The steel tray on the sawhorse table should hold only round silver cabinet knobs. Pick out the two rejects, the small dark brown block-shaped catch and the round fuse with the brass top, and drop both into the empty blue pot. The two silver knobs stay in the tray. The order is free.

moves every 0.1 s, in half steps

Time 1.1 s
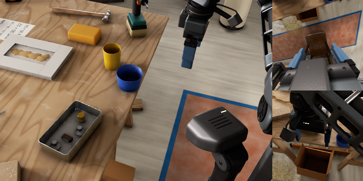C545 R541629415499600500535500594094e609605464

R501498498500500500460
R488506499500492500460e497492498
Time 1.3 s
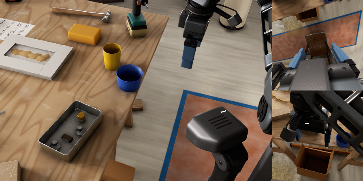C545 R541629415499600500534500594094e609605464

R467520501500482500460e491480496
R443536500500472500500e474474495
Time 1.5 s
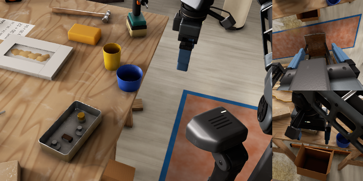C545 R536632415500600500526500596094e608603464

R423548503500464500500e439498505
R413556503502460501500e419522512
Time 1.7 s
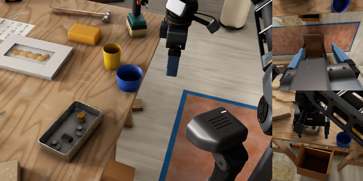C545 R527638416501600500513500599094e602602464

R410558503500462503500e428512506
R408560504500460503460e423516503
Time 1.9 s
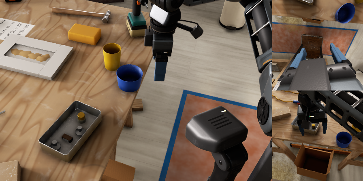C545 R518644417500600500499500600079e594604465

R406560505502460501460e415534504
R406560503500460500465e410550503
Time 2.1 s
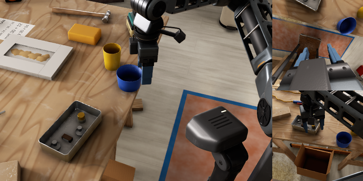C545 R510649417500600500487500599066e585607465

R408560504499460502500e415548497
R409560502500460503500
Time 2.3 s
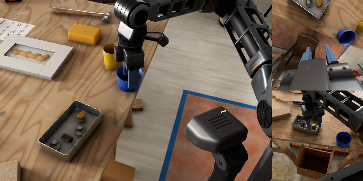C545 R498658418500600499470501595043e576612465

R408560504502460501500
R408560504502460501500
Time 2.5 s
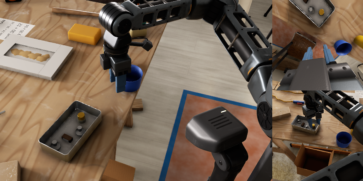C545 R488664419500600500456500590040e567617464

R408560504499460502500e425542480
R410560503499460502500
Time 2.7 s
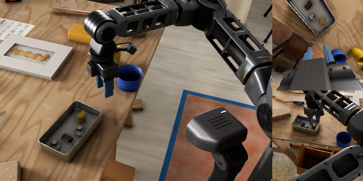C545 R478671419500600499443501582040e559622462

R410562503502460501500
R419564502502460501500
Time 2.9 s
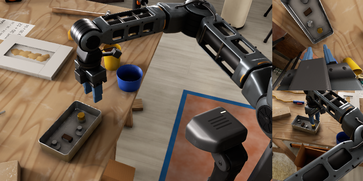C545 R468678420500600500432500573040e552626459

R437562501499460502500
R460556500499464502500e467530483
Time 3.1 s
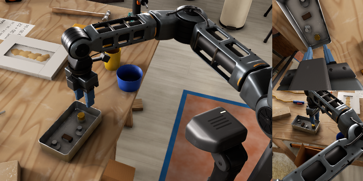C545 R462685420501600499422501563040e546631456

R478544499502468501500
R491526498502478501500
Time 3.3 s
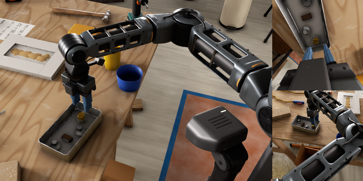C545 R461689420501600500416500554040e544632455

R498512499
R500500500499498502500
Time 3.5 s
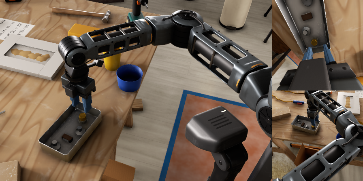C545 R460690420500600500415500552040e544634455

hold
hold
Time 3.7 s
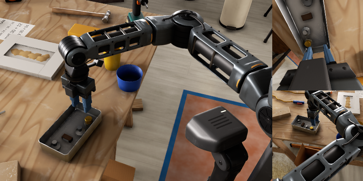C545 R460690420500600500415500552040e544634455

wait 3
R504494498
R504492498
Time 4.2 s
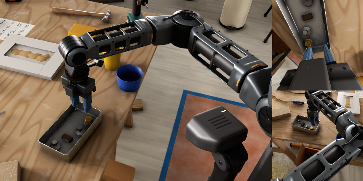C545 R460690420500600500415500552040e544634455

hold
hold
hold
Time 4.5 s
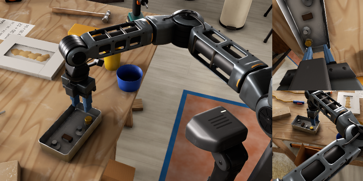C545 R461690420500600500415500552040e544634455

R513498482500512500495
R525500466502522501500
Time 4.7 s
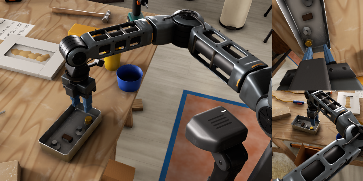C545 R461690419500600500416500555040e544634455

R527500463503528500500
R521498471501532498500
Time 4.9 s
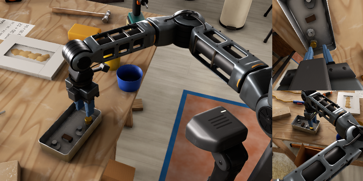C545 R464690415500600501422499563035e545634456

R513498482500548500500e502494501
R506498495500566500500
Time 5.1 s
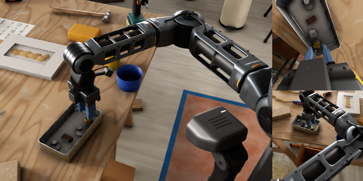C545 R466690413500600500433500575035e545634456

R503496500502584501500
R501496498502596501500e500500500
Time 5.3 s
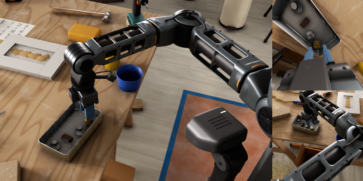C545 R466690413500600501458500591035e545634456

R501496498502588501500
R501496498500570500500
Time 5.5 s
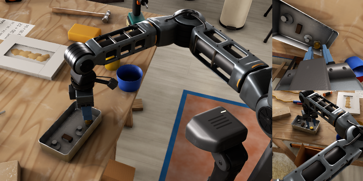C545 R466690413500600501490499600035e545634456

R501496498500540500500
R501496498500516500500
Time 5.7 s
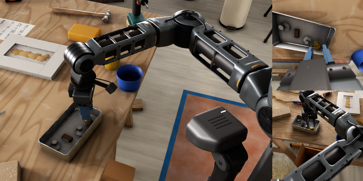C545 R466690413500600500507500600035e545634456

hold
hold
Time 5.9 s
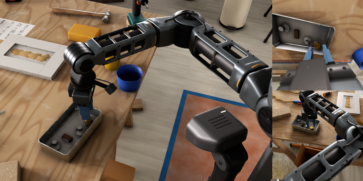C545 R466690413500600500509500600035e545634456

hold
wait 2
R502520497
